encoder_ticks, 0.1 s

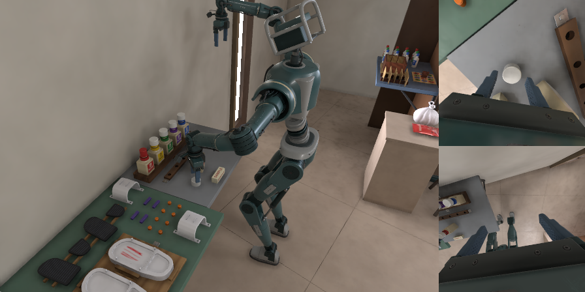R joints 141 27 -128 65 -47 101 -153, 505 -237 463, 0 0 -100, 0 -100 0, 110. L joints 59 91 -85 114 -101 66 -108, 319 441 52, 1 0 -100, 72 -69 0, 59. Torso joints 414. Base. Camera -225 1368 985, 34 -74 -58, -91 -42 1
3651,2356,590,2789,1517,3196,306,110,2724,3088,1079,3351,897,2799,815,59,414,0,0,2048

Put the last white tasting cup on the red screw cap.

3651,2357,590,2789,1517,3196,306,110,2701,3068,1064,3332,877,2767,825,59,414,0,0,2048
